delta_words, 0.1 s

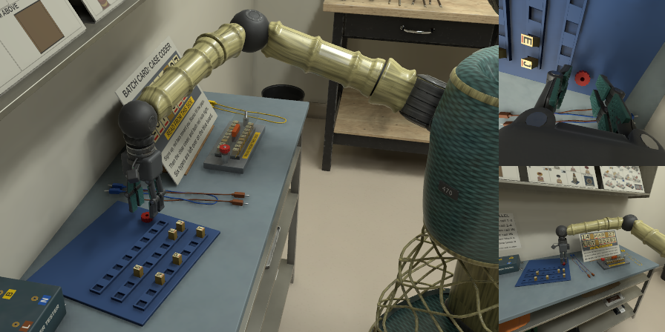R -244 882 1253, 1 100 0, -91 1 42, 45. Base. Camera 939, 0 52 85, 100 -1 0

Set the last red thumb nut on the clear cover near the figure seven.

R down 2 B500500500
